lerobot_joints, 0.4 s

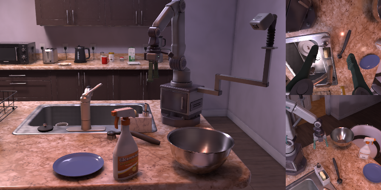R joints -3 -1 129 0 53 71, 279 14 304, -1 -1 -100, 93 37 -1, 83. Camera 1377 889 574, -74 -63 -25, -65 76 1
{"j1.pos": -3.1, "j2.pos": -0.8, "j3.pos": 128.6, "j4.pos": -0.4, "j5.pos": 52.5, "j6.pos": 71.4, "grip.pos": 83}

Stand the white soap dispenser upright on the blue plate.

{"j1.pos": -7.4, "j2.pos": 11.4, "j3.pos": 124.5, "j4.pos": -8.4, "j5.pos": 56.2, "j6.pos": 46.6, "grip.pos": 69}
